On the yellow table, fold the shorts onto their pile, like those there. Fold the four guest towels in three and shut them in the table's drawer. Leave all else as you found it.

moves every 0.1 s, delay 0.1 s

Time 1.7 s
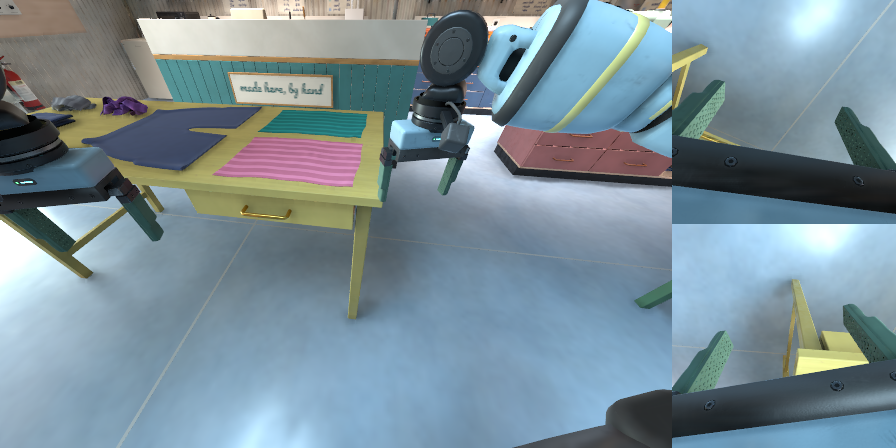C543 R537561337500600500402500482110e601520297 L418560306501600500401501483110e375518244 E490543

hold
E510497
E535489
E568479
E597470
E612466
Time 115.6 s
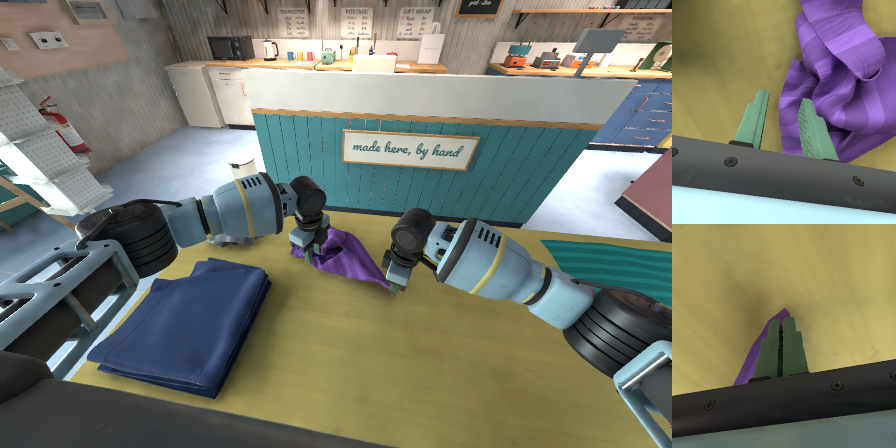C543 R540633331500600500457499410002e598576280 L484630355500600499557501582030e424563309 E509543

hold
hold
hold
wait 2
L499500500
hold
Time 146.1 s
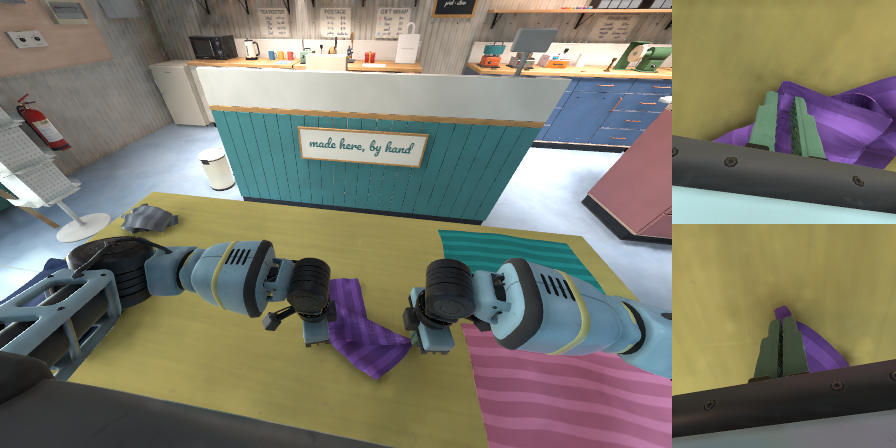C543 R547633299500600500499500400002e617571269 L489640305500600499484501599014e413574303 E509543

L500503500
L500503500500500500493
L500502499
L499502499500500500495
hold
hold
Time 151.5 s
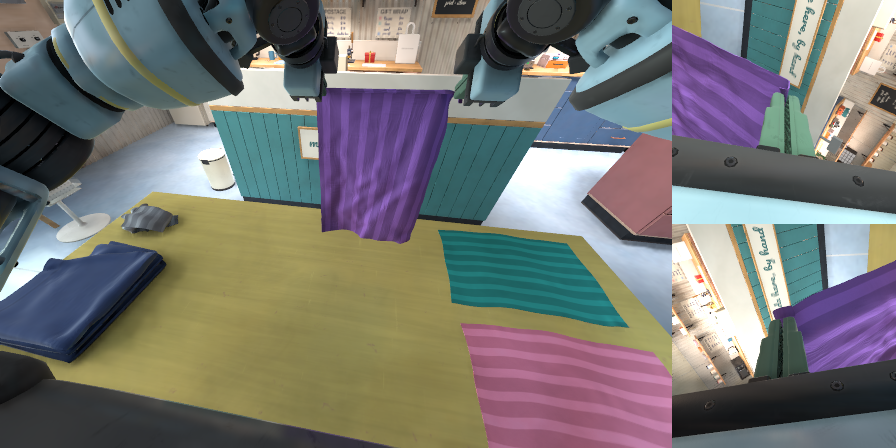C543 R557524364511558581492582443002e607524279 L493525375513558580510419557002e418521306 E509543

hold
hold
hold
hold
hold
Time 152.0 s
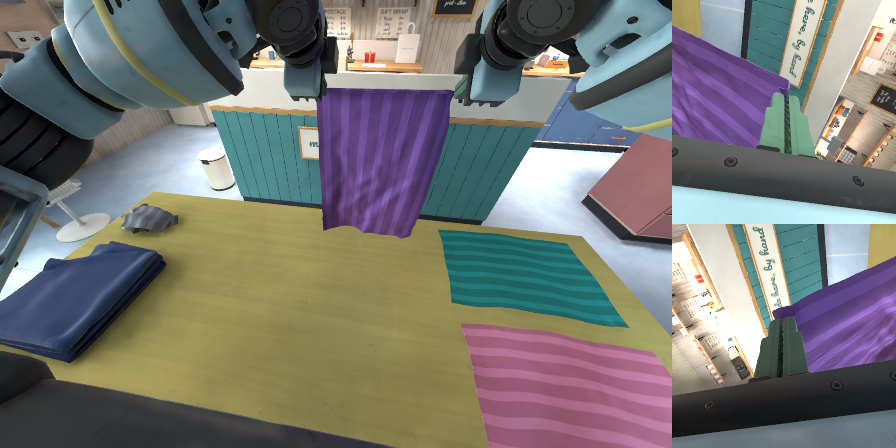C543 R557524364511558581492582443002e607524279 L493525375513558580510419557002e418521306 E509543

hold
hold
hold
hold
hold
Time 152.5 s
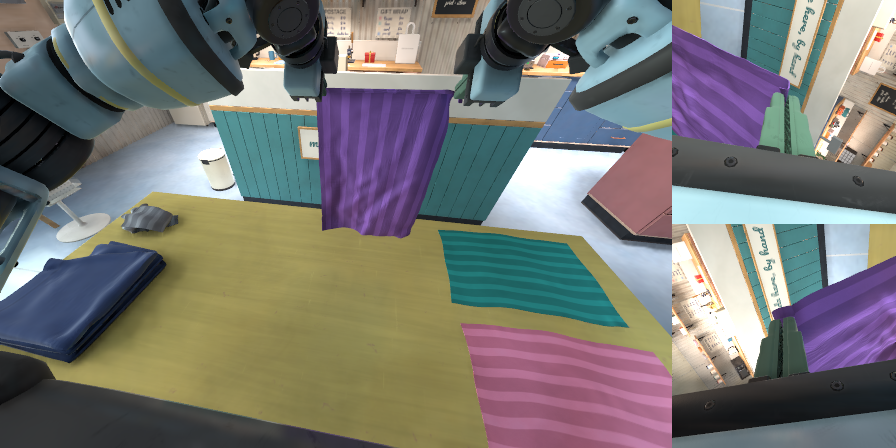C543 R557524364511558581492582443002e607524279 L493525375513558580510419557002e418521306 E509543

hold
hold
hold
hold
hold
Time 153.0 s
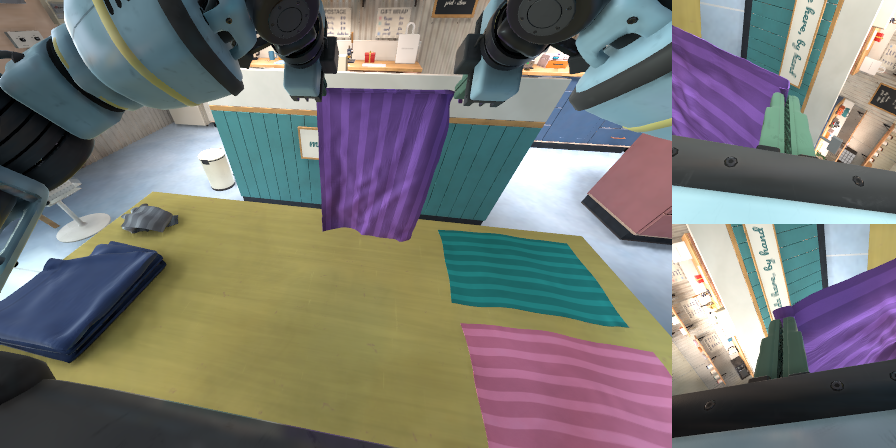C543 R557524364511558581492582443002e607524279 L493525375513558580510419557002e418521306 E509543

hold
hold
hold
hold
R502503501500502499500 L498502501501498500500
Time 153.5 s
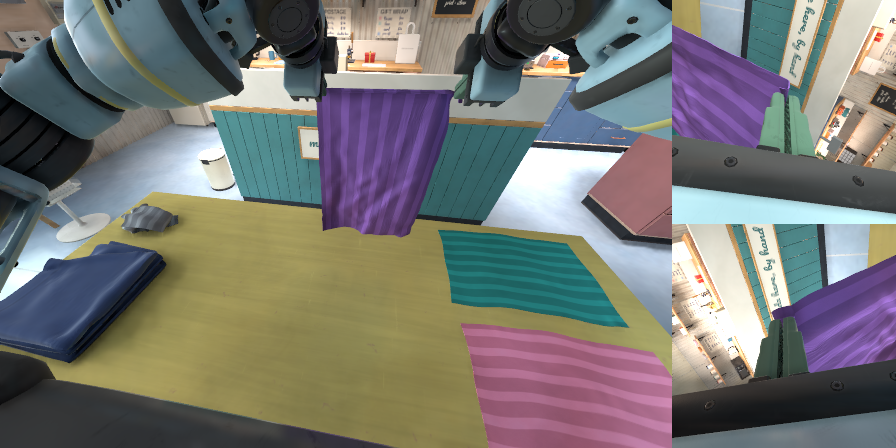C543 R557524364511558581492582443002e607524279 L493525375513558580510419557002e418521306 E509543

R501505502 L499503500501497500500
R501505501
R502503501501501499500
hold
hold
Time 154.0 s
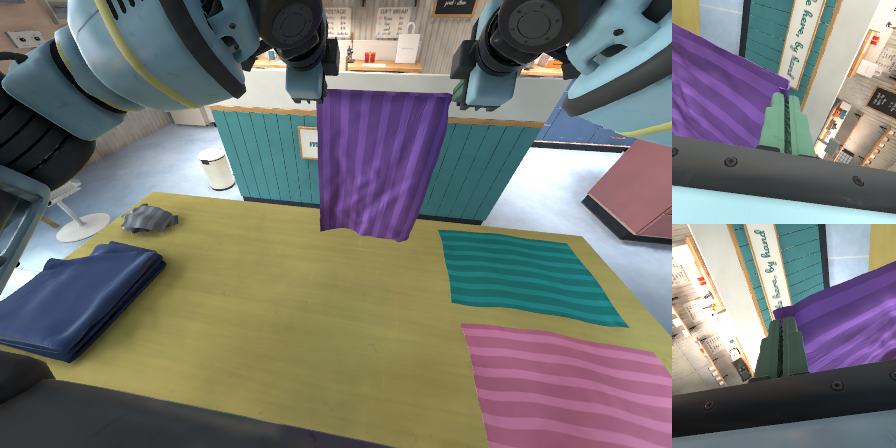C543 R557525365513557581492582444002e607525279 L493525374512557581508418557002e418521307 E509543

hold
hold
hold
hold
hold
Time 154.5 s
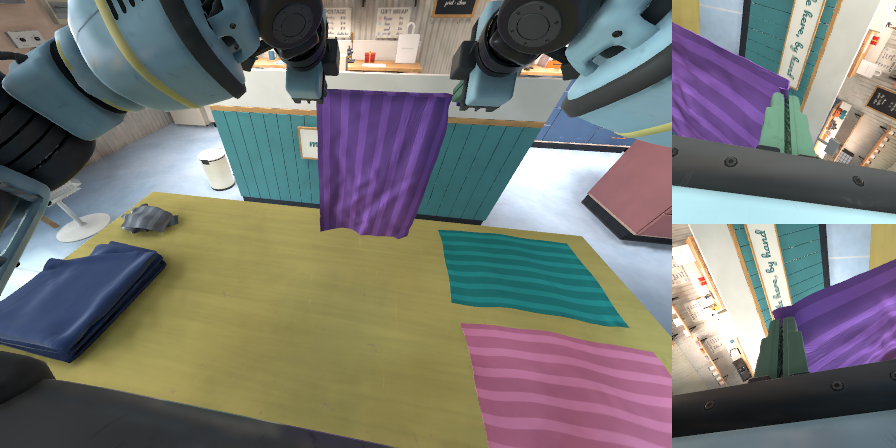C543 R557525365513557581492582444002e607525279 L493525374512557581508418557002e418521306 E509543

B493500500
B478500500
B464500500
B456500500
B457500500
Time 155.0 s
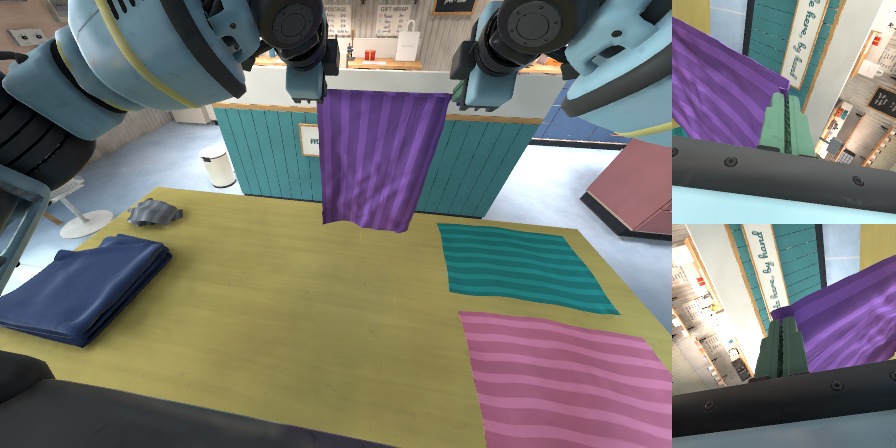C543 R557525365513557581492582444002e607525279 L493525374512557581508418557002e418521307 E509543

R502501501 B467500500
B484500500
hold
hold
L499503504500499500500
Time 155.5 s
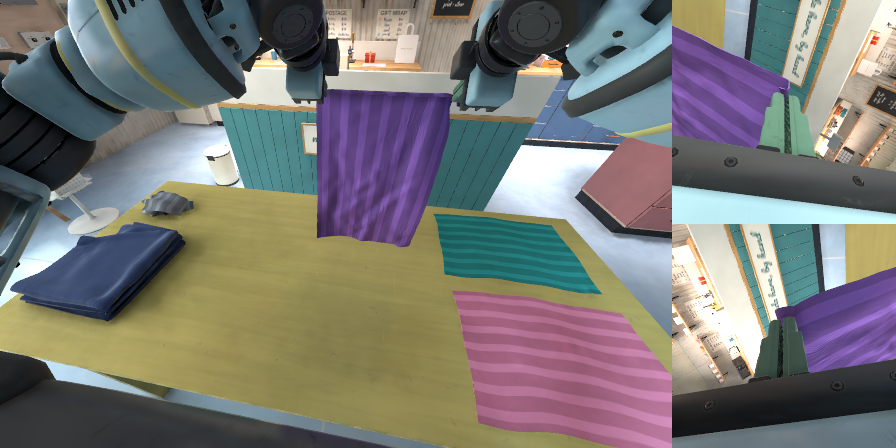C543 R557525365513557581492582444002e607524278 L493525374512558581508418557002e418521305 E509543

hold
L498500498
hold
hold
hold
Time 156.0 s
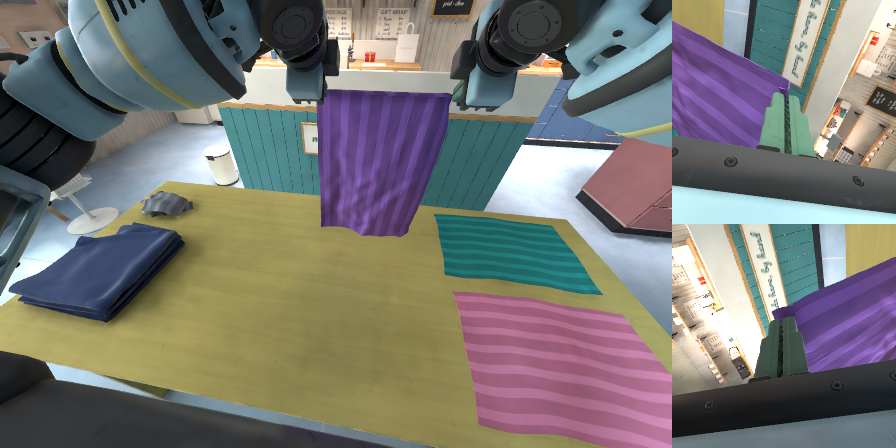C543 R557525365513557581492582444002e607524279 L493525374512557581508418556002e418521306 E509543

hold
R500500499500500500500 L500500499500500500500
R500500500 L500500500
hold
hold
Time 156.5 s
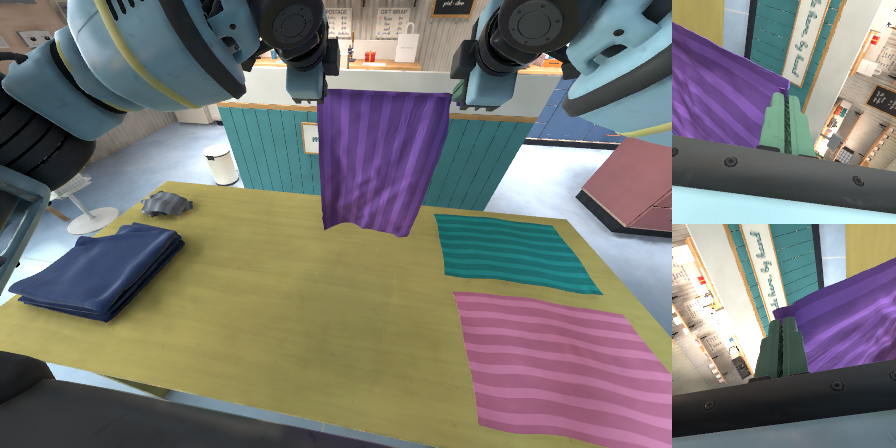C543 R557525365512557581492582444002e607524279 L493525374512557581508418556002e418521307 E509543

hold
hold
hold
hold
hold
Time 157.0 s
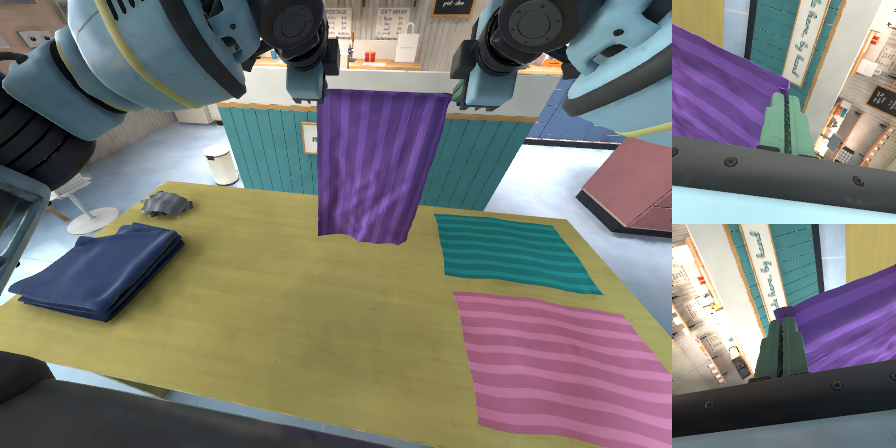C543 R557525365512557581492582444002e607524279 L493525374512557581508418556002e418521307 E509543

R501502501 L499502501
R500507502498500500500 L500507503498500500500
R500514504496500500500 L500514505496500501500
R500521505494500501500 L501522505494500501500
R500525504493500501500 L501525504493500501500
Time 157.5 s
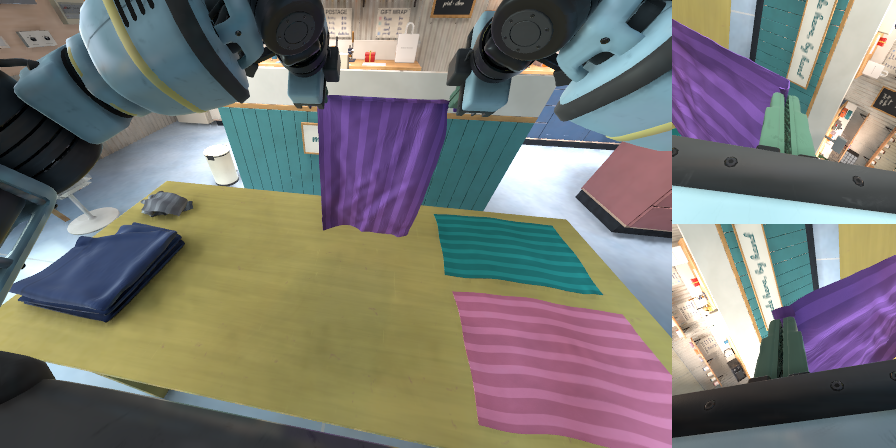C543 R557530366512561578491579439002e606526280 L493530375512561578509421561002e419523307 E509543

R499524498493500501500 L500524498494500501500
R498521491494500501500 L498521491495500501500
R498519483495500501500 L496519483495500501500
R497517478495500500500 L496518478494500501500
R496517474494500500500 L496516474494500501500
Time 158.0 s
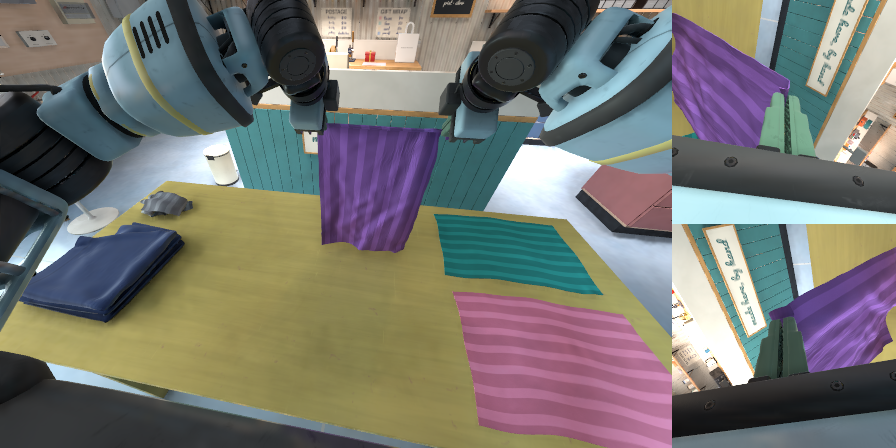C543 R555542360511570571490572431002e608531280 L492542369511570571510428569002e417527308 E509543

R496516472494500501500 L495516472495500501500e489500497
R496516471494500501500e509502494 L495517472495500501500e490501497
R497517472494500501500 L495517473494500501500
R497518475494500501500 L495517475494500501500
R497519478494501501500 L496518478494500501500
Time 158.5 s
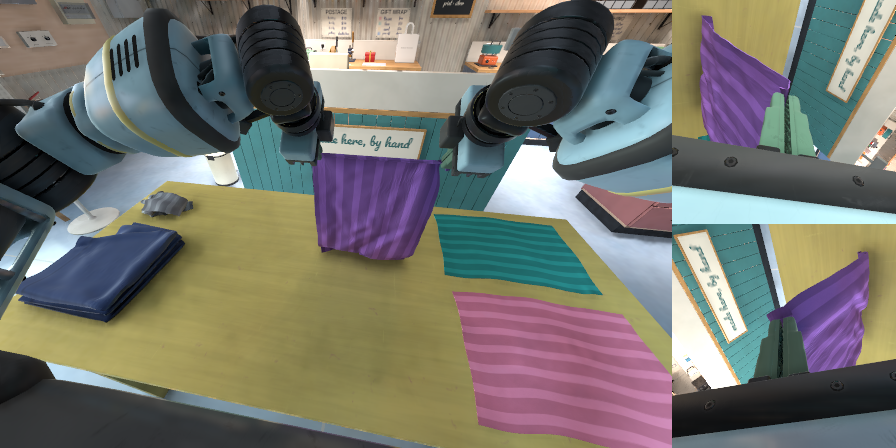C542 R553551345509577563489564424002e613534277 L490551355510577563512436576002e412530307 E509543

R497518479494501500500 L496518479494499501500
R497519479493500500500 L496519479494499501500
R497519478493500501500 L496519478493500501500
R498518479494500501500 L496518479493500502500
R498519479494500501500 L496519479494500502500
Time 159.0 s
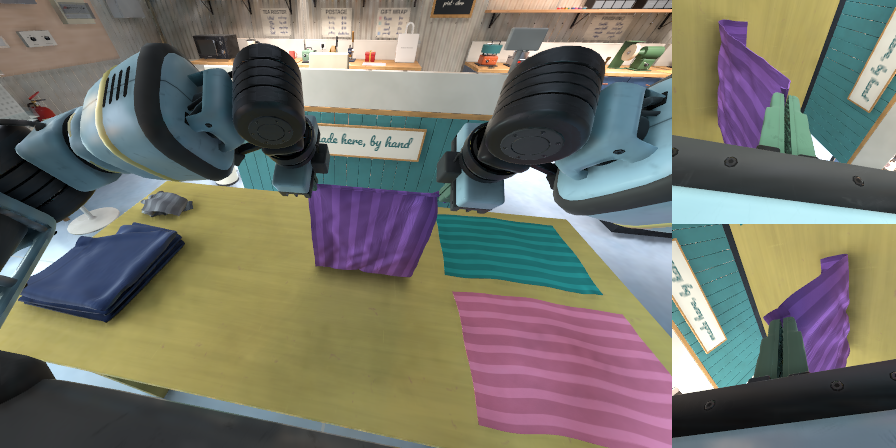C543 R551562333508584554488555417002e615538276 L488562342508584554512446583002e409534307 E509543

R497520479494500501500 L496519479494500501500
R497520478493500500500 L496519479494500501500
R498519479493500500500e503505498 L496520479494500501500
R498519479494500501500e504505497 L496520479494500501500e497505499
R498519479494501501500 L496519479494500502500
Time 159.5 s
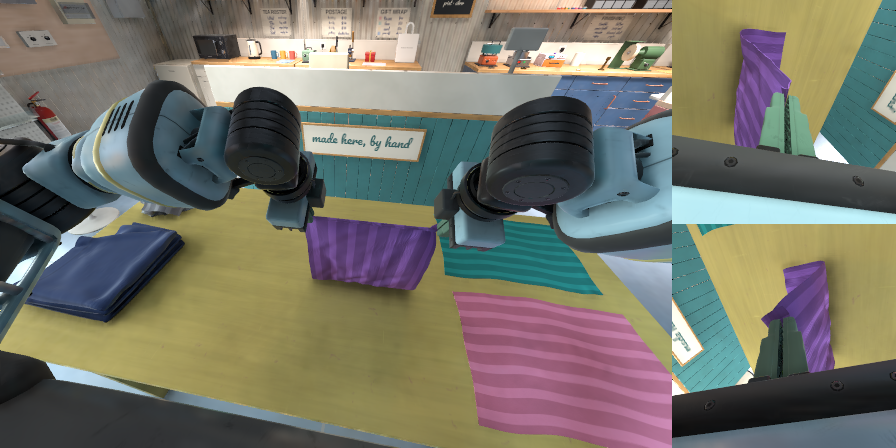C543 R550572321506589544487545412002e617542274 L487572331507589544513455588002e407538306 E509543

R497520479494501501500 L496519479494500502500
R497521480494500500500 L496520480493500501500
R498521480493500500500 L496520481494500501500
R498520479493500501500 L496520480494500501500
R498520479494500501500 L496520480494499501500
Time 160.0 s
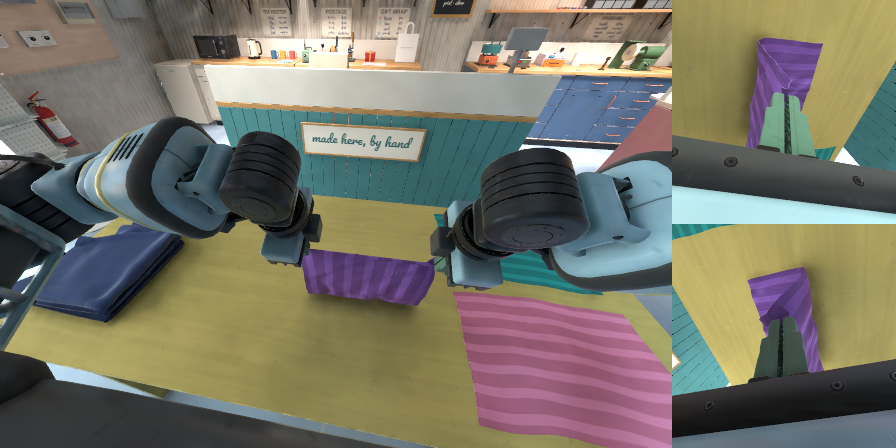C543 R548583310505594534486534407002e618547273 L485583319506594534514466593002e406543306 E509543

R498520480494500500500 L496520480494499501500
R497521480493500500500 L496521480494500502500
R497521480493500501500 L496521480494500502500
R498521480494500501500 L496521480494500501500
R498521480494500501500 L496520481494500501500
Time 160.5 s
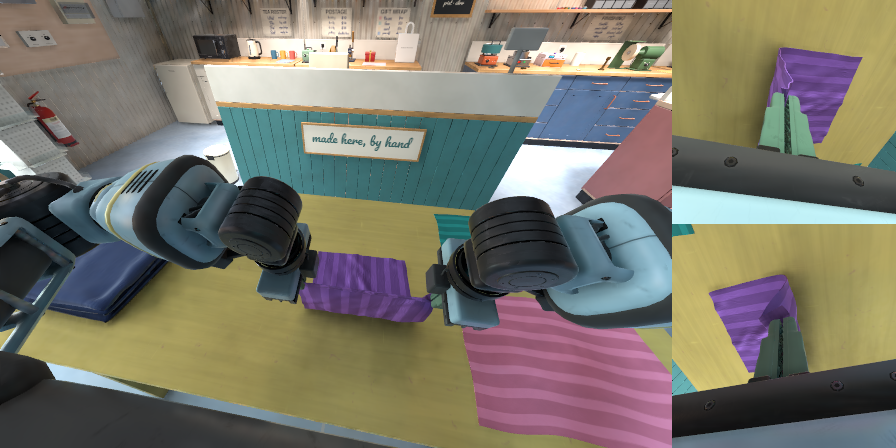C543 R546594299503597523486523404002e619554272 L483594308504597523514476596002e405550306 E509543

R498521480494500500500 L496521481494500501500
R498521481494500500500 L496521481494500501500
R498522481494500501500 L496522481493500502500e499510499
R498521481494500501500e501509496 L496521482494500502500
R499517485495500500500 L497517485495500501500
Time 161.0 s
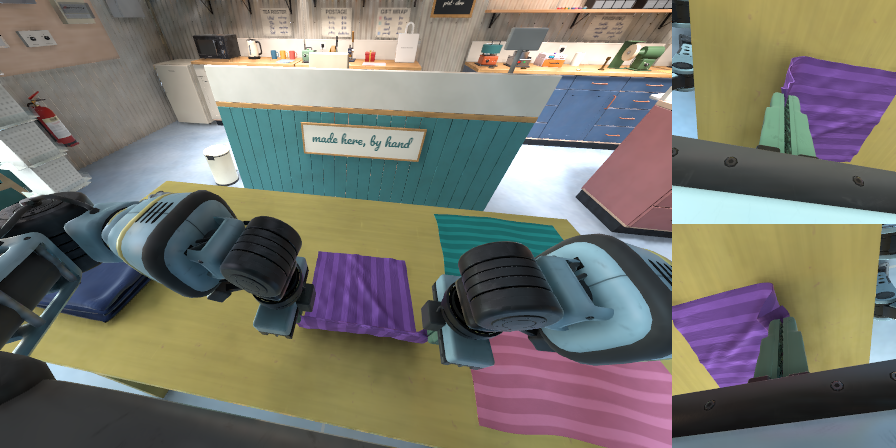C543 R545606288501599512486512402002e619560270 L482606297502599512515488598002e405556305 E509543

R499513489496500500500 L498512489497500501500
L498507495498500501500
R501502499 L499502499
hold
hold
hold
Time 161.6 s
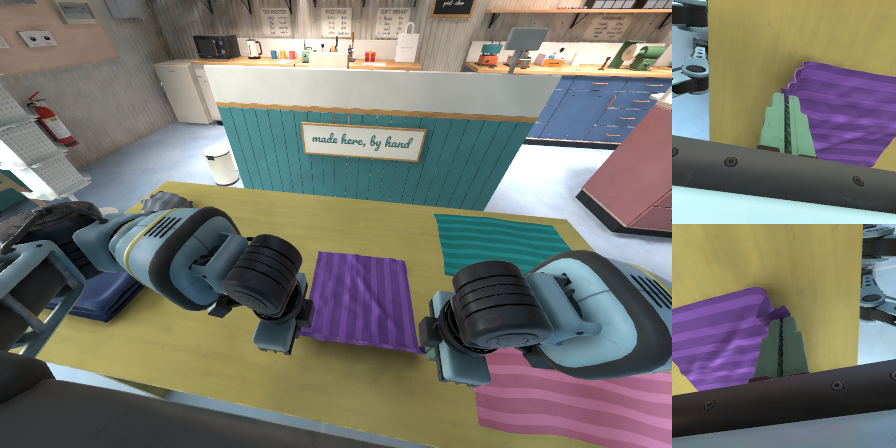C543 R544609285501600509486509401002e620562270 L481609294502600508515491599002e405558304 E509543

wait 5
R502502505499500499500 L500501505
R502504510 L501503510499500501500
R502506516498500499500 L501505514
R503507519498500500500 L502507517498499501500
R503508520498500500500 L503508519498499501500
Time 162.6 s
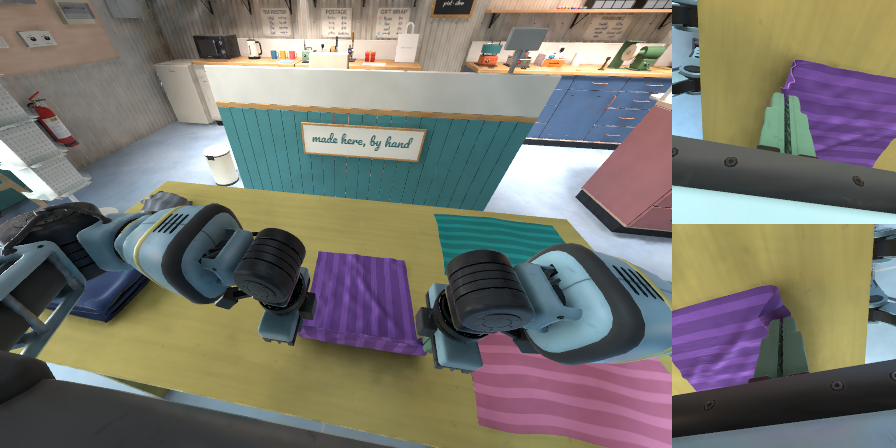C543 R545611291501600506486506401002e619563270 L482611300501600506514494599002e405559304 E509543

R503509520498500500500 L503509518498500501500
R502510519498499500500 L502509517498500500500
R502510518498499500500 L502510517498499500500
R502511518498500500500 L503510517498499501500
R503512517498500500500 L503511517498500501500
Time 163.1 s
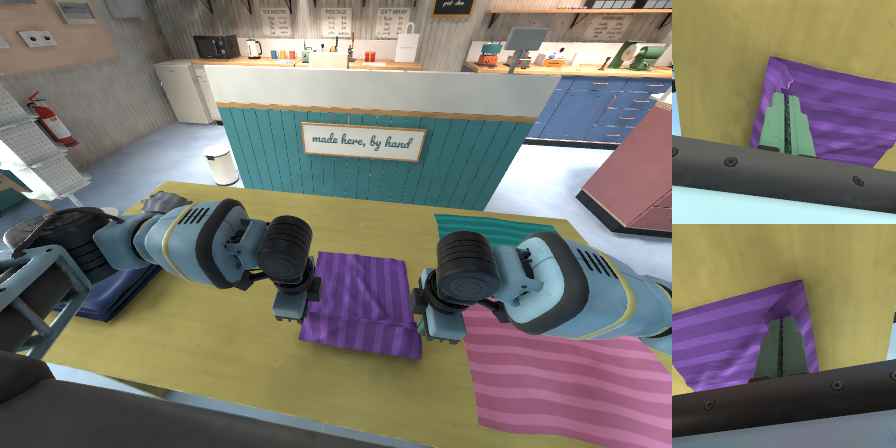C543 R546617301500600502486502401002e617565271 L483617309500600502513498599002e407561304 E509543

R503512516498500500500 L503512516
R502512515 L502512515499500500500
R502513514 L502513514
R502514514 L502514514
R502515514 L502515513
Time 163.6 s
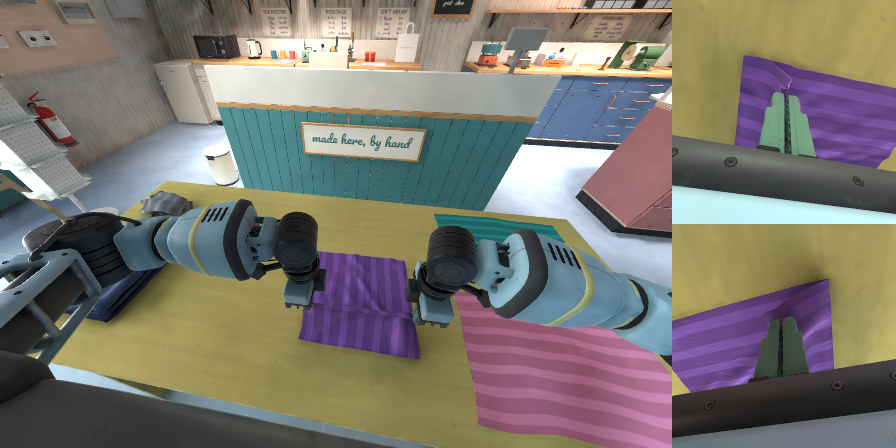C543 R547624309500600500486500401002e615568272 L484624317500600500513500599002e409564305 E509543

R502515513 L502515513
R502517512 L502516513
R502517511 L502517512
R502518510 L502518511
R502518510e495504503 L502518510e506505501
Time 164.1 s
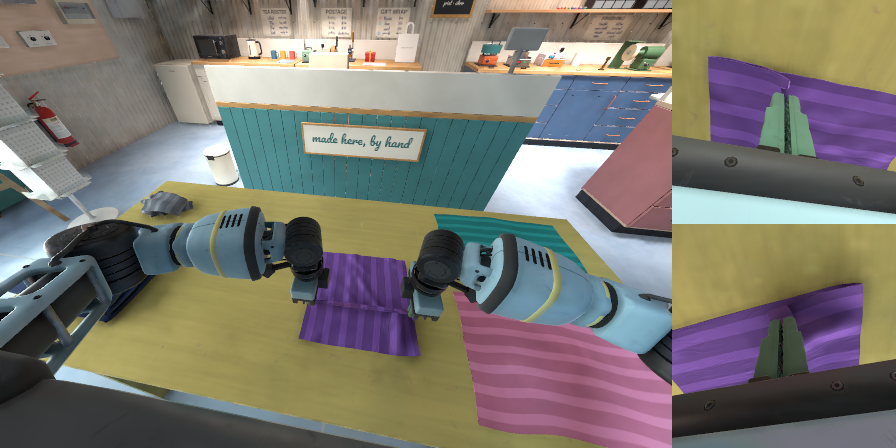C543 R548633315501600500486500401002e612571273 L485633323500600500513500599002e412568304 E509543

R501515507 L502515508e505503501
R501510505 L501510506
R501505502 L500505503
hold
R500500500
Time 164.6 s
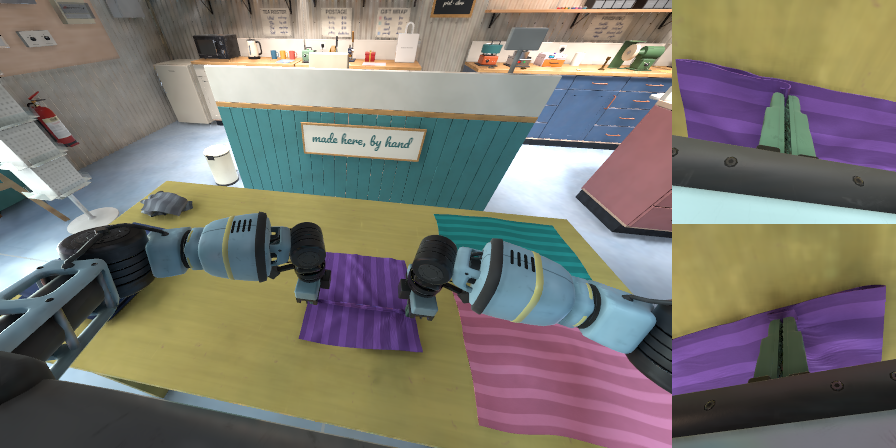C543 R549638317500600500486500401002e611572274 L486638326500600500513500599002e413569305 E509543

hold
R500500501500499500520 L500501501500500500519
R500500505 L501501504
R500500508 L502501507
R499500510 L502501509
R499500510 L502500509
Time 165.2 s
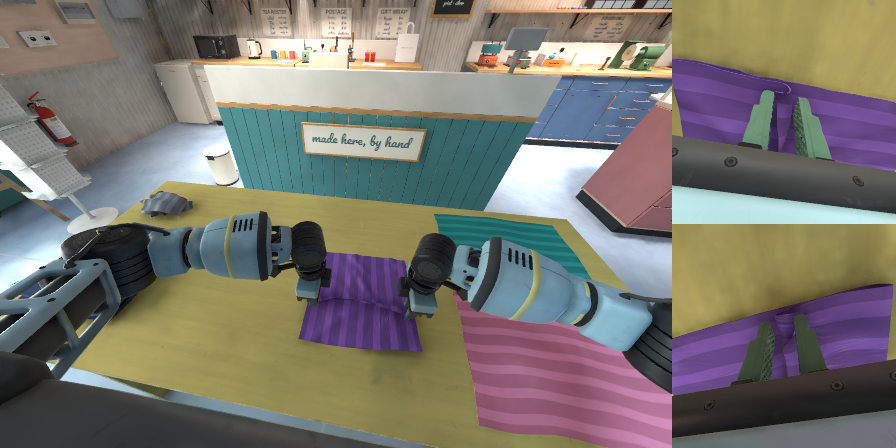C543 R549638320500600500487500401022e609572275 L486638328500600500513500599021e415570305 E509543

R501499510 L502499509
R502499509 L502499510
R502499510 L502499510
R502499509 L501499509
R501499505 L501499506
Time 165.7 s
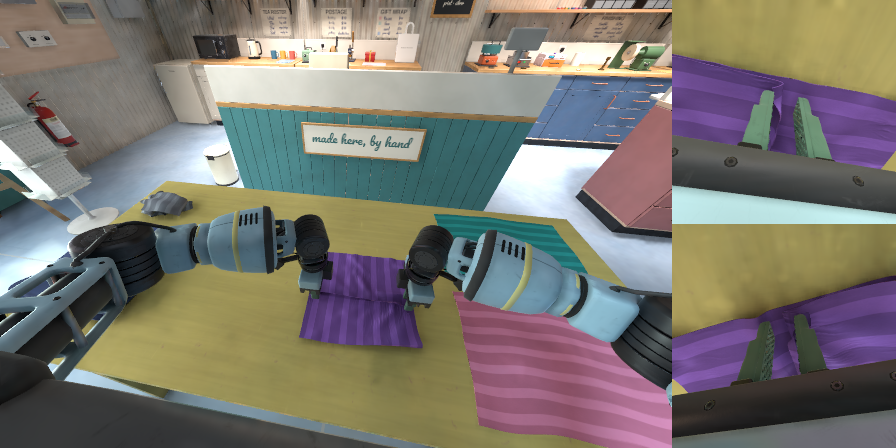C543 R549638325500600500487500401022e607572277 L487638333500600500513500599021e417569306 E509543

hold
hold
hold
R500495504500500500510 L500494504500499500510
R500489509 L500488509
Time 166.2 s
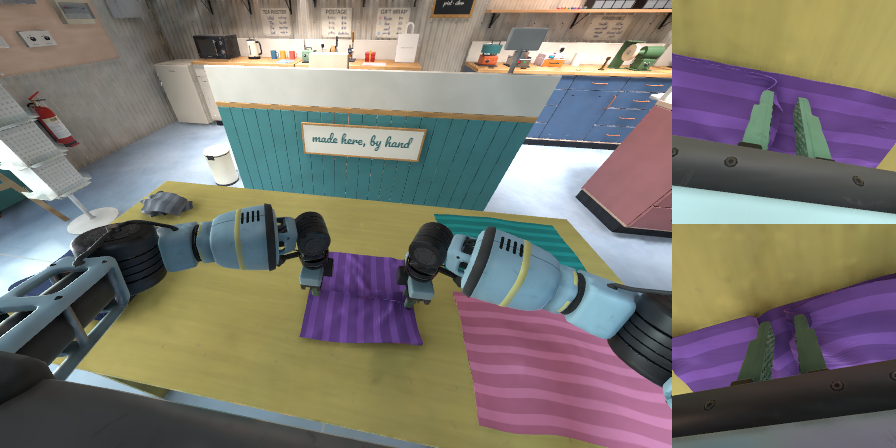C543 R549637326500600500487500401027e607571277 L487637335500600500513500599022e417569306 E509543

R500483514 L500483515
R500482517 L500483518
R501487520 L501487521
R502495522 L501494523
R501498524 L501499524
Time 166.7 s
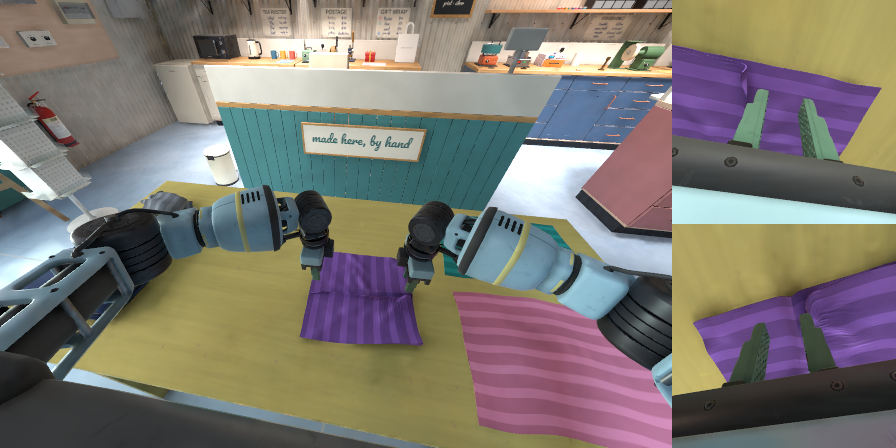C542 R550630336500600500487500401032e602568281 L487629345500600500512500599031e421565308 E509543

R501500525 L502500525
R502501527 L502501526
R503502528 L503502527e518496503
R503503530 L503504528e522496503
R503504530501500500500 L503504528
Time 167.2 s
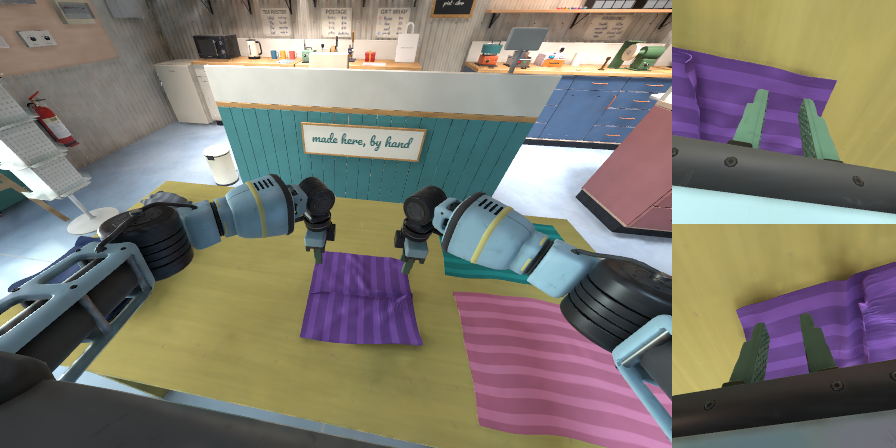C543 R551630351500600499487499401032e591567287 L488630360500600500512500599031e431564310 E509543

R502504526 L503505523
R501504519 L502504517
R501502510 L501502509
hold
hold
